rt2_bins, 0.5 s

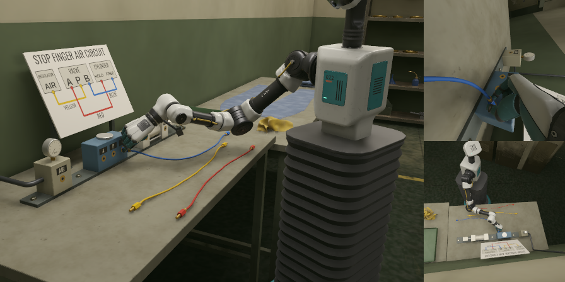R 558 -537 61, 26 -62 -74, 91 41 -3, 3, tips 17 34 124, 16 57 125, 6 45 62, -10 43 56, -22 42 50. Base. Camera 1225 710 557, -62 -72 -31, -76 65 3

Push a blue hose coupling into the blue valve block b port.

0 128 127 129 128 128 128 233 126 93 145 121 162 146 128 128 128 128 128 128 128 128 128 128 128 128
